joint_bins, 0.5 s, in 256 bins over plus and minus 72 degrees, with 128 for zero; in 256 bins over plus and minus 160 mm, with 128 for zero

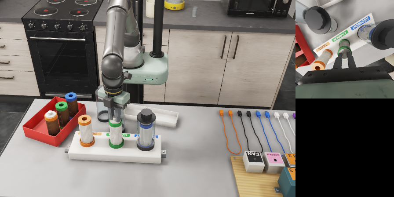R joints 3 39 5 75 -3 66 28, 652 7 180, 0 0 -100, 43 90 0, 16. Torso joints 579. Base. Camera 1514 161 911, -81 -3 -59, -5 100 2

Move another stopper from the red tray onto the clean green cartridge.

128 128 128 128 127 128 125 61 128 128 128 128
